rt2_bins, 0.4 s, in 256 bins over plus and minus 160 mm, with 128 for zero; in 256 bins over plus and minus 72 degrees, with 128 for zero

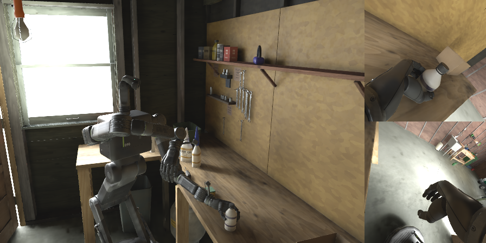R 469 -20 275, 0 0 -100, 47 -88 0, 39, tips 15 20 124, 21 74 125, 4 74 125, -12 74 122, -28 77 109. L 689 179 67, 83 -49 -26, -50 -86 1, 48, tips 16 -12 124, 21 -75 125, 4 -76 125, -13 -76 122, -28 -71 109. Camera 1466 -856 904, -72 65 -25, 67 74 0

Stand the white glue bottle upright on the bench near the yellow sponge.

0 128 136 103 128 128 96 152 128 128 128 128 128 128 128 128 128 128 128 128 128 128 128 114 116 155 128 127 126 170 128 128 128 128 128 128 128 128 128 128 129 128 128 128 128
